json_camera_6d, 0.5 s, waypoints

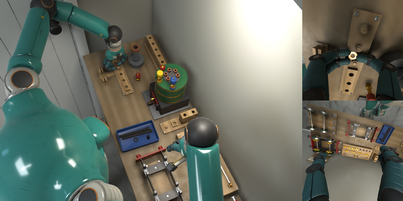R 107 186 898, -1 49 87, -61 -70 38, 126, tips 0 -75 146, 12 74 147, -12 74 147. L -172 -165 1539, -6 50 87, 86 -42 30, 12, tips 0 17 130, 12 -12 131, -12 -12 131. Base. Camera 1277, 2 -48 -87
{"right": {"position": [0.107, 0.186, 0.898], "rotation": [-0.795, 0.525, -0.302, -0.606, -0.699, 0.380], "gripper": 0.126, "thumb": [0.000, -0.075, 0.146], "index": [0.012, 0.074, 0.147], "middle": [-0.012, 0.074, 0.147]}, "left": {"position": [-0.172, -0.165, 1.539], "rotation": [-0.512, -0.762, 0.397, 0.856, -0.418, 0.303], "gripper": 0.012, "thumb": [0.000, 0.017, 0.130], "index": [0.012, -0.012, 0.131], "middle": [-0.012, -0.012, 0.131]}, "base": [0.000, 0.000, 0.000]}

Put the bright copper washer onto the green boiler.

{"right": {"position": [0.107, 0.185, 0.898], "rotation": [-0.796, 0.526, -0.301, -0.606, -0.699, 0.380], "gripper": 0.126, "thumb": [0.000, -0.075, 0.146], "index": [0.012, 0.074, 0.147], "middle": [-0.012, 0.074, 0.147]}, "left": {"position": [-0.170, -0.186, 1.501], "rotation": [-0.513, -0.761, 0.397, 0.856, -0.418, 0.304], "gripper": 0.000, "thumb": [0.000, 0.013, 0.128], "index": [0.012, -0.009, 0.129], "middle": [-0.012, -0.010, 0.129]}, "base": [0.000, 0.000, 0.000]}
